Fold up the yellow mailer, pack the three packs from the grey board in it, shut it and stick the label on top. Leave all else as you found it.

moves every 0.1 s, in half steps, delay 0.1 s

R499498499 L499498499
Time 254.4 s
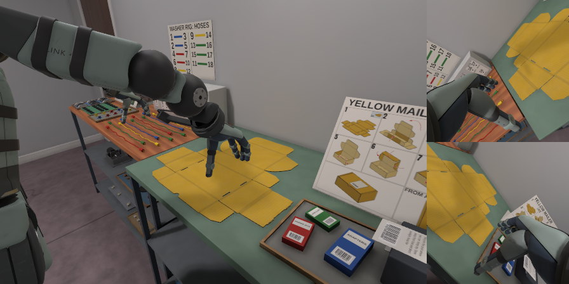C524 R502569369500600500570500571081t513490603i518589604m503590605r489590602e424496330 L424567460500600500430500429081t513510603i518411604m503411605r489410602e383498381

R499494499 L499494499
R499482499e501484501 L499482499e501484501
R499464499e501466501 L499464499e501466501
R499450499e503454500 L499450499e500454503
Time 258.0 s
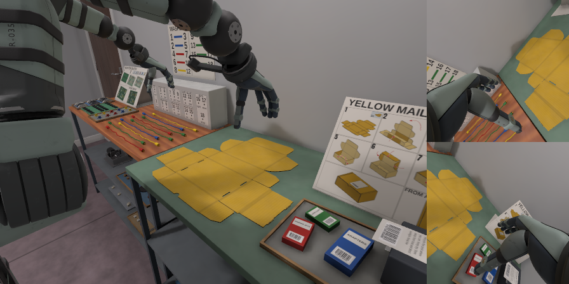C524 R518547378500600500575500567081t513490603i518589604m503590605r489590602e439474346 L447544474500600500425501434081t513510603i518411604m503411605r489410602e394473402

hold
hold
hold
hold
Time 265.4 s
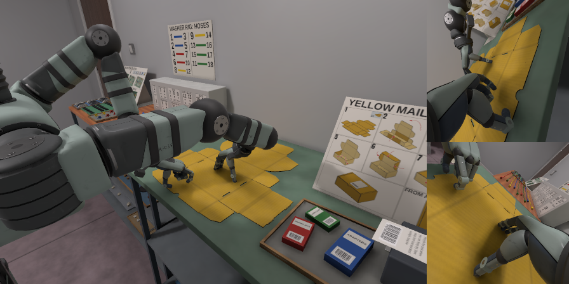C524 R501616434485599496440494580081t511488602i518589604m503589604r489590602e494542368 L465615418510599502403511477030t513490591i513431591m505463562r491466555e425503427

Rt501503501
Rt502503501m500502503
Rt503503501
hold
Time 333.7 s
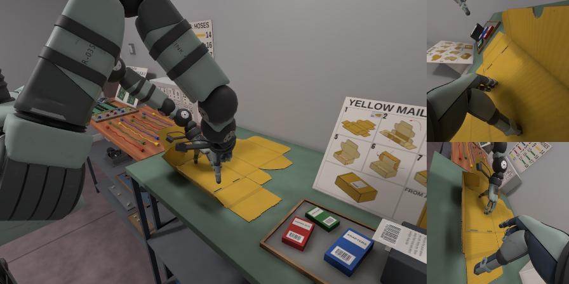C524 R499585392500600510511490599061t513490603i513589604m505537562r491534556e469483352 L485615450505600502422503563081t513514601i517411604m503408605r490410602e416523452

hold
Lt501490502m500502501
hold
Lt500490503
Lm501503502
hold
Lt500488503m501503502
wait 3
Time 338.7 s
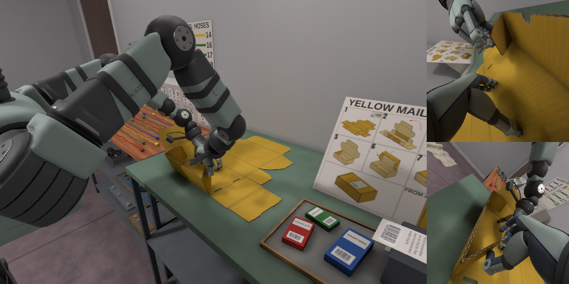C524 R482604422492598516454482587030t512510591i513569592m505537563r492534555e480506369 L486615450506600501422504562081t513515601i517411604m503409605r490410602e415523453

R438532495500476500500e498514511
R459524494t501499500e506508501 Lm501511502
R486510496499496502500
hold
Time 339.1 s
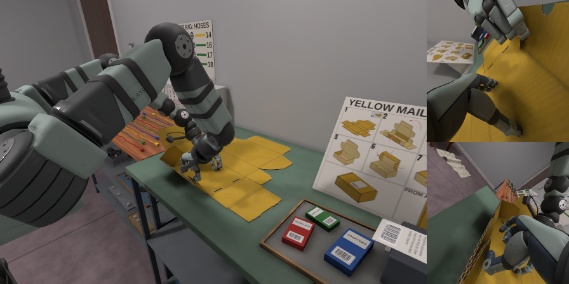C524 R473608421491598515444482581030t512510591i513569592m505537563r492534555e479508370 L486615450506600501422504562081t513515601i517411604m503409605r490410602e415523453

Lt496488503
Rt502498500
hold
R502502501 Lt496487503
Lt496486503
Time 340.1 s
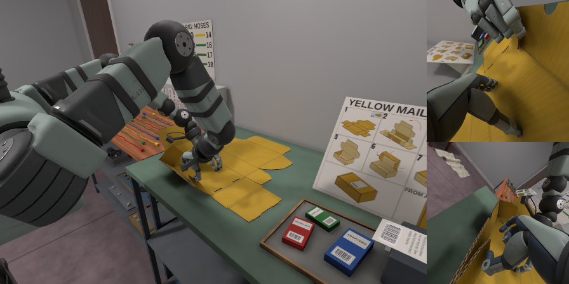C524 R475606421491598515447483583031t513509591i513569592m505537563r492534555e480505369 L486615450506600501422504562081t512514602i517411604m503410605r490410602e415523453

R521452489500538500500t499500500
R505470491500538500500 Lt496489502m501512502
R494486491500540500500 Lt496490502
R471506478500540500500e464474497 Lt496490501m501513502
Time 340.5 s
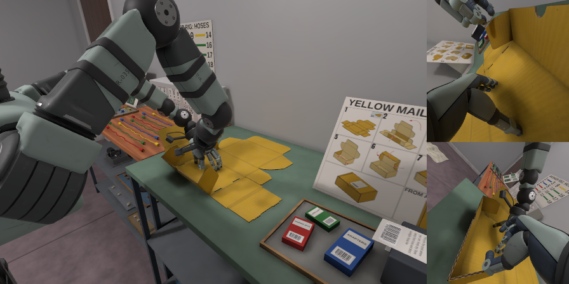C524 R480595419495598517470482594031t513509591i513569592m505537563r492534555e475494363 L486615450506600501422504562081t512514602i517411604m503409605r490410602e415523453

R454526467500540500500e475484499 Lt496491501
R458544470500538500500e490502508
R475552483500538500500e503520518
R497556501500538500500e514532523 Lm502513502
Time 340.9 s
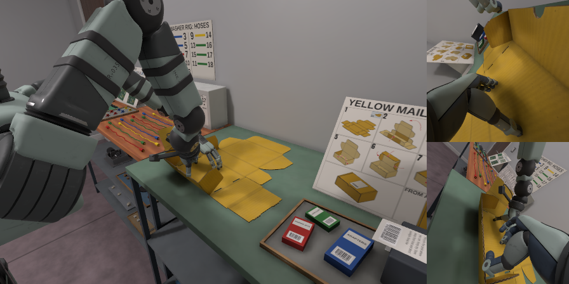C524 R473599413500598518498482598031t512509591i513569592m505537563r492534555e470491363 L486615450506600501422504562081t512514601i517411604m503410605r490410602e415523453

R519548514500538500500e522532518
R540518527500532500500e514514504
R550488533500526500500e497494498 Lt496490502
R547480534500518500500 Lt496489502
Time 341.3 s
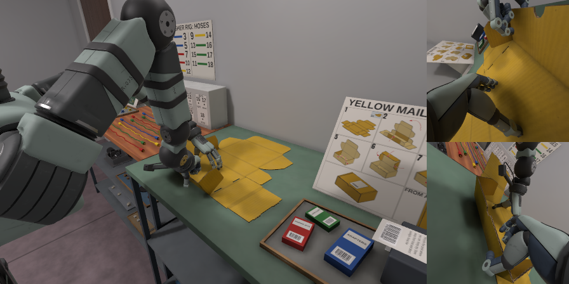C524 R477606416505598517525482595031t512509591i513569592m505537563r492534555e473496366 L486615450506600501422504562081t513515601i517411604m503410605r490410602e415523453

R539486528500512500500t500501500
R525494517 Lt496488503
hold
R503500502498502499500
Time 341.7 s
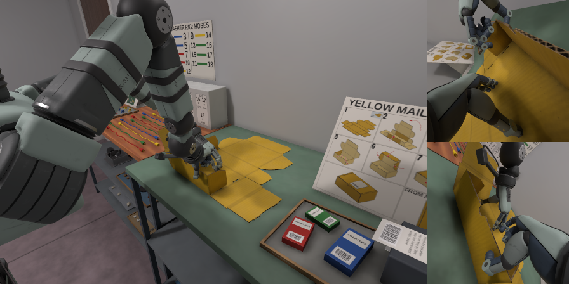C524 R483604420506598517532482593031t513509591i513569592m505537563r492534555e472495366 L486615450506600501422504562081t512515601i517411604m503410605r490410602e415523453

Lt496487503
R500502500500500500500 Lt496486503
hold
R502502501
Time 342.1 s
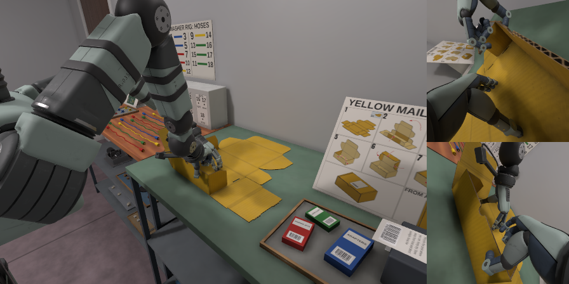C524 R483604420506598517533482593030t513510591i513569592m505537563r492534555e471495366 L486615450506600501422504562081t512515601i517411604m503410605r490410602e415523453

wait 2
R502502504t500500499
Lt496486503
R502504504
hold
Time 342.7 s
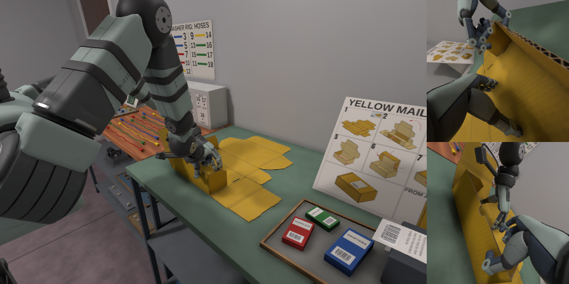C524 R483604420506598517533482593030t513510591i513569592m505537563r492534555e472495366 L486615450506600501422504562081t512515601i517411604m503410605r490410602e415523453

R503502502 Lm502513502
Rt499500500
hold
hold
R496476479500486500500
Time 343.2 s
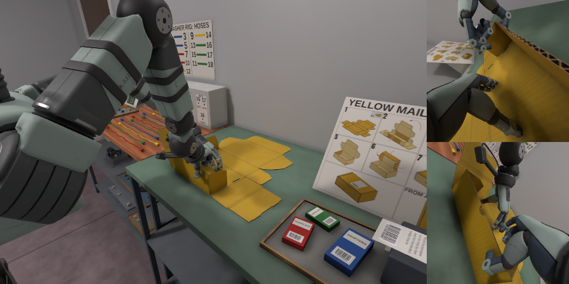C524 R483604420506598517533482593030t513510591i513569592m505537563r492534555e472495366 L486615450506600501422504562081t512515601i517411604m503410605r490410602e415523453

R495450457499474502500
R514438454499466502500
R534446467500462500500
R548466482501460498500
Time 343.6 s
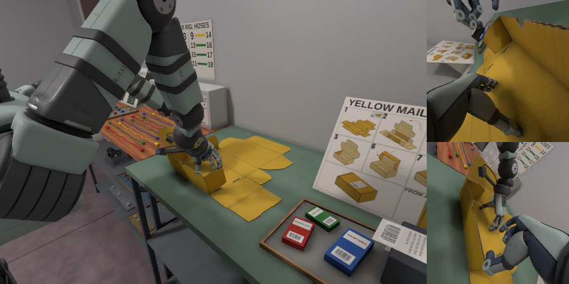C524 R484594413503598517516483597030t512510591i513569592m505537563r492534555e476489355 L486615450506600501422504562081t512515601i517411604m503410605r490410602e415523453

R553486495500460496500
R559500510501462494500 L490540501
R567508524502464492500
R575514534503464490500
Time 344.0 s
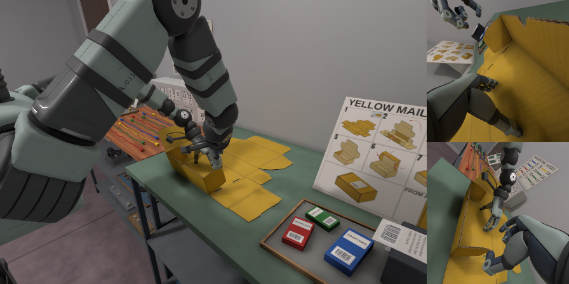C524 R496591413502598519488481597030t512510591i513569592m505537563r492534555e486491345 L486615450506600501422504562081t512515601i517411604m503410605r490410602e415523453

R581518540503462490500
R584522539503462490500 Lm501513502
R584526535503466490500
R587534527506476490500
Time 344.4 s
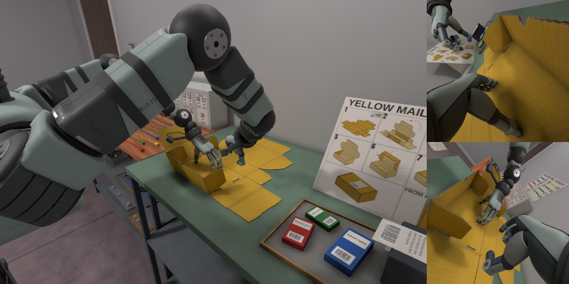C524 R512595421503597523461480590030t512510591i513569592m505537563r492534555e495504348 L486615450506600501422504562081t512515601i517411604m504410605r490410602e415523453

R587546518507486488500
R583562510507494488500
R570572508509496489500
R543574503507498492500 Lm501512502
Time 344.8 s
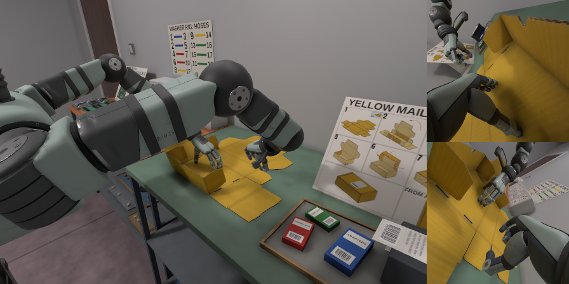C524 R531607424509595529450479584030t512510591i513569592m505537563r492534555e505529350 L486615449507600501422505562081t512515601i517411604m503411605r490410602e415523453

R515566498
R503540499
R499516502
hold
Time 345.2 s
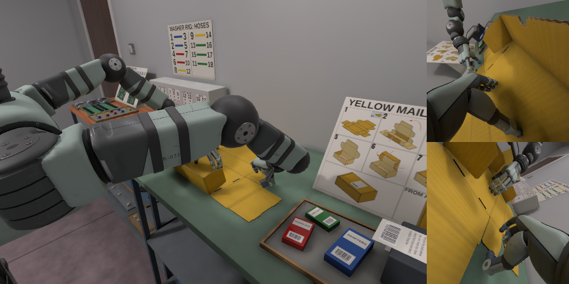C524 R533616424510595530449479583030t512510591i513569592m505537563r492534555e506537350 L486615449506600501422504562081t512515601i517411604m503411605r490410602e415523453

hold
R501502503
R501508503 Lt495487503m501512503
R501512503
R501514503 Lt495488502
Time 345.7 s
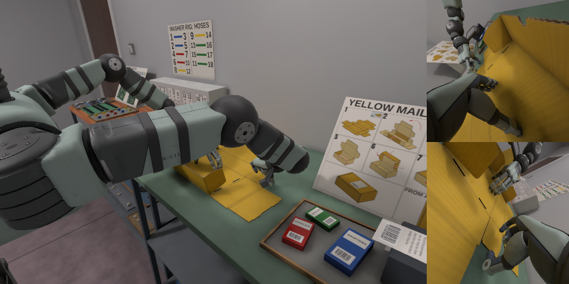C524 R533617424510595530449479584030t512510591i513569592m505537563r492534555e506538350 L486615449506600501422504562081t512515602i517411604m503410605r490410602e415523453

R501514503
R501514503 Lt495488502
R501502503 Lt495489502
Rt501499500 Lt496490502m502512502
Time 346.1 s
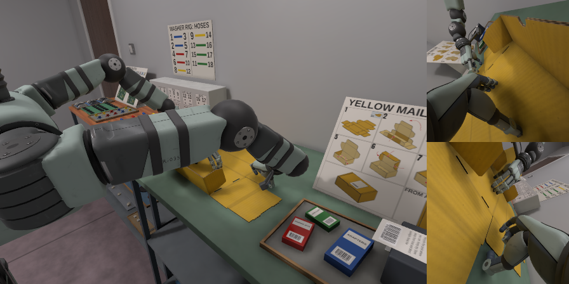C524 R533618424510595531449479584030t512510591i513569592m505537563r492534555e506539350 L486615450507600501422505562081t512514602i517411604m503410606r490410602e415523453

hold
hold
Lt495491501
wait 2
R500502504
R497504510
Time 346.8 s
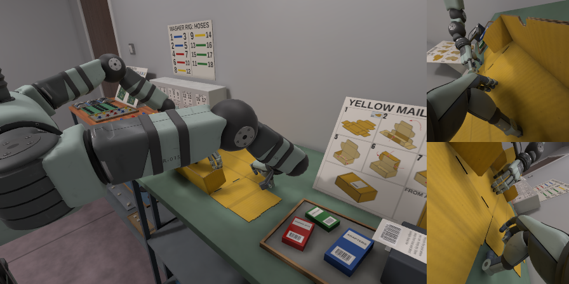C524 R533618424510595530449479584030t513510591i513569592m505537563r492534555e506539350 L486615450507600501422505562081t512515601i517411604m504410605r490410602e415523453

R492504514 Lt495490502
R492504514
R493504512 Lt495489502
R495504509500500500500
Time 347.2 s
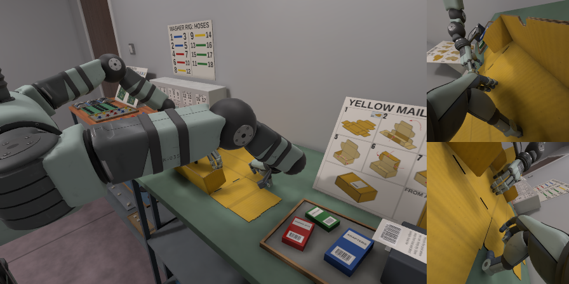C524 R531618426510595530449479584031t513510591i513569592m505537563r492534555e505539351 L486615449507600501422505562081t512515601i517411604m504411605r490410602e415523453

R495504509
R494504510t500501500 Lt495488503m501511502
hold
Lt496487503
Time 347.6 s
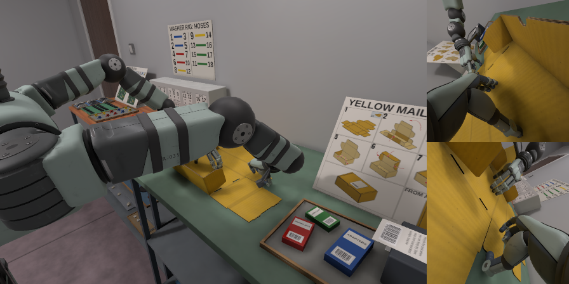C524 R531618426511595530450479584032t512508591i513569592m505537563r492534555e505538352 L486615449507600501422505562081t512516601i517411604m503411605r490410602e415523453

Rt501502500 Lm501510502
Rt501503500
Rt501503499 Lt496486503m502509502
hold
Rt501504499
hold
R494504510
R493504512 Lt497486503m502509502
R491504515
R488502516503500502500
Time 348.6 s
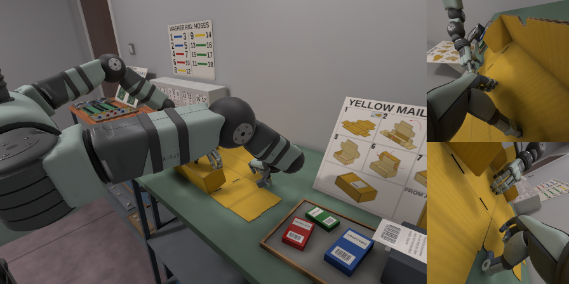C524 R531618426511595530450479584031t513509591i513569592m505537563r492534555e505538352 L486615449507600501422505562081t512515601i517411604m503411605r490410602e415523453

R488500516509498505500
R489498514511498509500t501504499
R492496514513498510500 Lm502508502
R492494514513500510500t501506498
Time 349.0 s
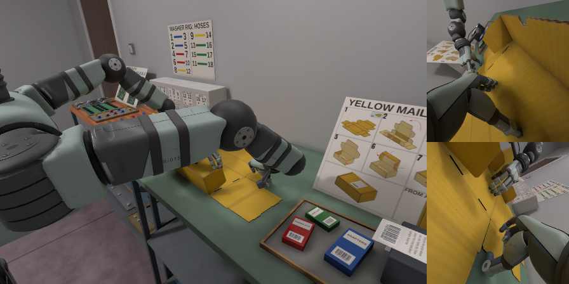C524 R531617426508594533450475583032t512508592i513569592m505537563r492534555e506540351 L486615449507600501422504562081t512516601i517411604m503411605r490410602e415523453

R492492514513500510500
R490490513511498509500
R489488514510498506500t501507497 L488540500
R489486514509500505500 Lm501508503
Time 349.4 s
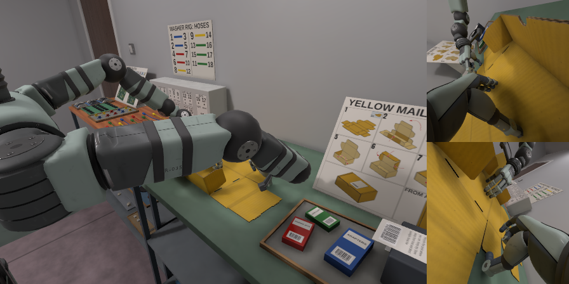C524 R531615426502592540452466581032t512508592i513569592m505537563r492534555e507544348 L486615450506600501422504562081t512515601i517411604m504411605r490410602e415523453

R487482518 Lt496485504
R486478519t501507496
R482474522 Lm501507503
R480476525495498497500
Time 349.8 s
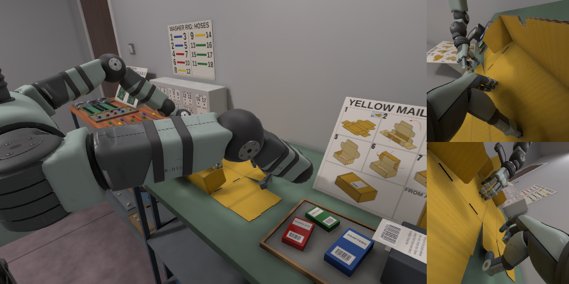C524 R531612427502591542453464580031t512510591i513569592m505537563r492534555e507542347 L486615449507600501422505562081t512516601i517411604m503412605r490410602e415523453

R477482530483498490500t502504498 Lt497484504m502506502
R475482534481500486500 Lm502505502
R468478541484500488500t502500499
R461480549490500494500 Lm503505502
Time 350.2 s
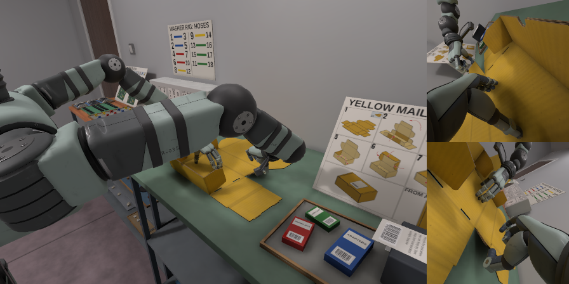C524 R528605430509594533450476583026t512514589i513569592m505537563r492534555e503527354 L486615449507600501422505562081t511516601i517411604m502412606r490410602e415523453

R456488557t503498500 Lm503505502
R455508559t503497500
R461516556t501496500 Lt498486503m503505501
R464528551
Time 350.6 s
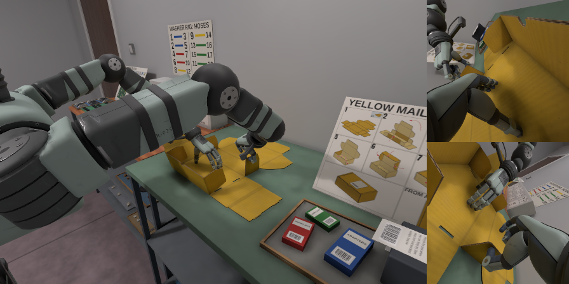C524 R520603440511595530450479584027t515513590i513569592m505537563r492534555e499525359 L486615450507600501421505562081t512515602i517411604m503411606r490410602e415523453

R465538549t499497500 Lt497487503
R468548544t499497500
R474558535 Lt497488502
R485548521t499498499 Lt497489502
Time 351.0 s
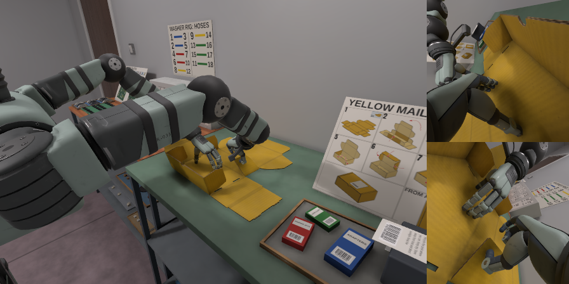C524 R513610449510595530450479584030t514510591i513569592m505537563r492534555e495532366 L486615450506600501421504562081t512514602i517411604m504410605r490410602e415523453

R494524510
Lt497490502m502506502
Lt497491501
Rt500499499 Lt497492501
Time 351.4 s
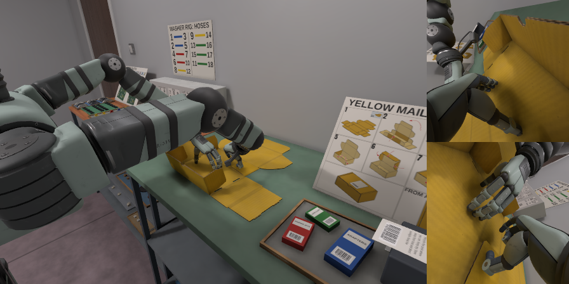C524 R511615452511595530450479584031t513510591i513569592m505537563r492534555e494537368 L486615450506600502421504562081t512514602i517411604m503410605r490410602e415523453

hold
Lm502507502
R501510503500498500500
hold
R502506501
R513478489502504501500
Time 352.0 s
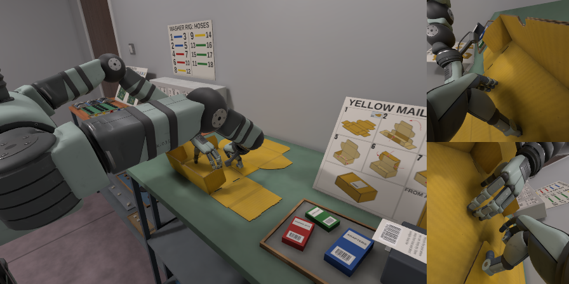C524 R511615452511595530449480584031t513510591i513569592m505537563r492534555e494537368 L486615450506600502421504562081t512514601i517411604m503410605r490410602e415523453

R528442473502508501500
R538414453503508502500
R535414439501506503500t500499500 Lt497490502
R534434429500506504500t501500500 Lm502507503
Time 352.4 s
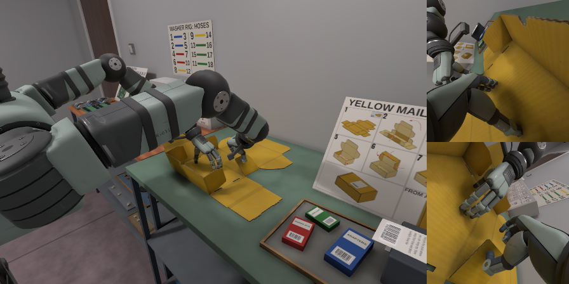C524 R515605447512595530453479585031t513510591i513569592m505537563r492534555e495526364 L486615450506600501421504562081t513515601i517411604m504410605r490410602e415522453

R533460422497506505500t500501500
R532488409495506509500 Lt497490502
R527506402493506512500 L490540497
R521522396492506514500e526488438 Lt497489502m502507502
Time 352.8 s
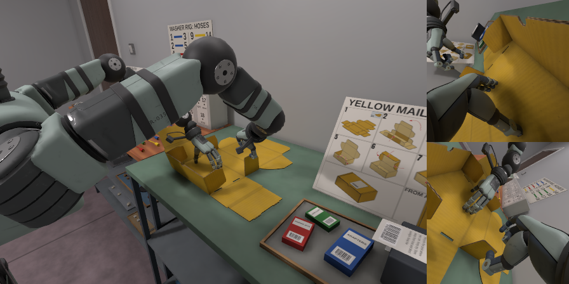C524 R522595427509596528458478588030t513510591i513569592m505537563r492534555e499513350 L486615450507600501422504562081t512514601i517411604m504410606r490410602e415523453

R517528395490506513500t500499500
R513534398490506513500
R511538401490506513500
R512548411492506514500
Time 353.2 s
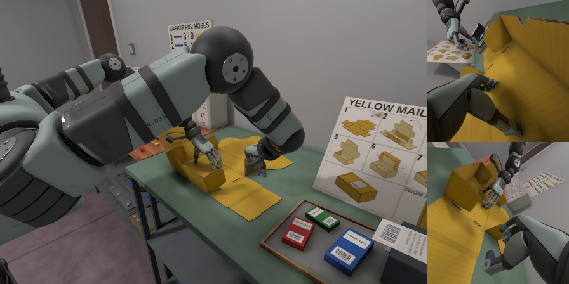C524 R525600408503597522463480591030t513510591i513569592m505537563r492534555e503511341 L486615450507600501422504562081t512514601i517411604m504410606r490410602e415523453

R510556422493504512500 Lt497488503
R507564446493504507500
R505564468495502504500 Lm502507501
R503544488
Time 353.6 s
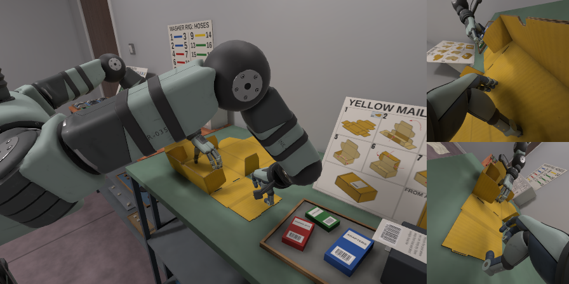C524 R526613391496598517469482593031t513509591i513569592m505537563r492534555e508519334 L486615450507600501422505562081t512515601i517411604m503411605r490410602e415523453

R501520498499500502500 Lt498486503
hold
hold
Lm501506502
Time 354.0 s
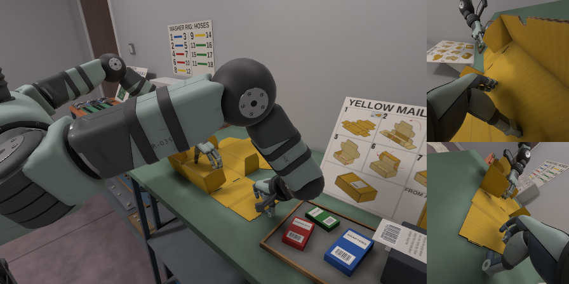C524 R527617390495598517469483593031t513509591i513569592m505537563r492534555e509521334 L486615450506600501421504562081t512515601i517411604m503411605r490410602e415523453

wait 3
Lm502507503
hold
hold
Lt498488502
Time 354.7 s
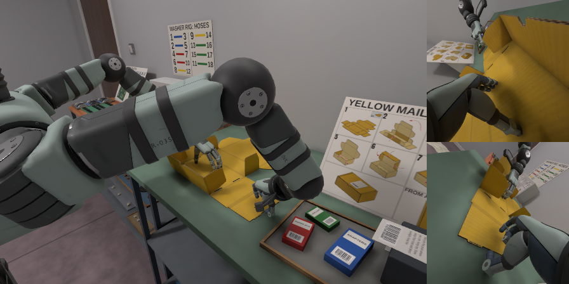C524 R527617390495598517469483593031t513509591i513569592m505537563r492534555e509521334 L486615450506600501422504562081t512514602i517411604m503410605r490410602e415523453

hold
Lt498489502
hold
Lm502508502
hold
Lt497490502
hold
hold
hold
hold
hold
Lt498488502
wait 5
R502504504 Lt498488503
R504508505 Lm502508501
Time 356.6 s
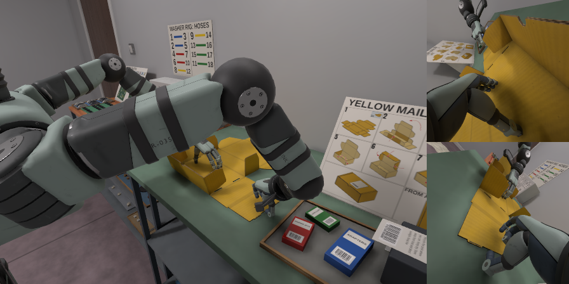C524 R527617390495598517469483593031t513509591i513569592m505537563r492534555e509521334 L486615450506600501422504562081t512514601i517411604m503410605r490410602e415523453

R503512507
R502512504 Lt498486503
R501512503
R501500503 Lm502506502
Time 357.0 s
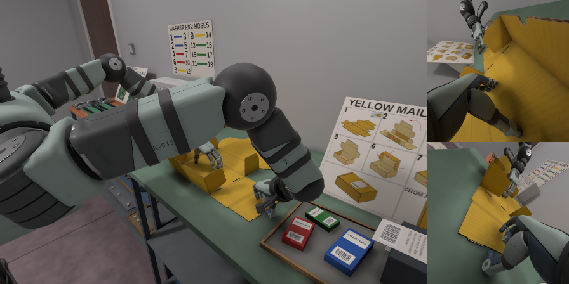C524 R527618390495598517469483593031t513510591i513569592m505537563r492534555e509523334 L486615450506600501422504562081t512515601i517411604m503411605r490410602e415523453

R501500503 Lt498486503
Lt498486503
Lm502507503
hold
